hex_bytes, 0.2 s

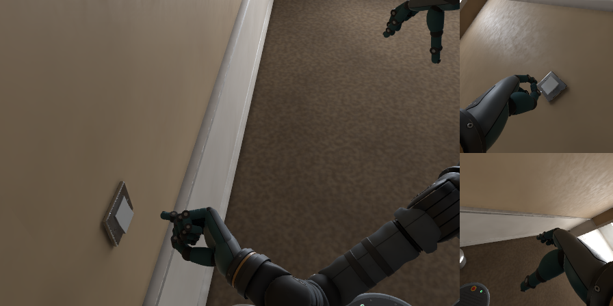R 366 481 723, 0 100 0, -57 0 82, 96, tips 15 -12 123, 21 106 124, 4 106 125, -13 107 122, -28 104 102. L -120 575 329, -100 -4 4, -3 -16 -99, 0, tips 32 -78 94, 28 -109 122, 5 -40 64, -10 -37 59, -22 -38 54. Camera 1857, -1 75 66, 100 1 0

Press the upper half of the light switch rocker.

7F67F27FE7FD8057FB0008008008008008008008008008008008008008008008007F784961A802800800FFF800800800800800800800800800800800800800800800
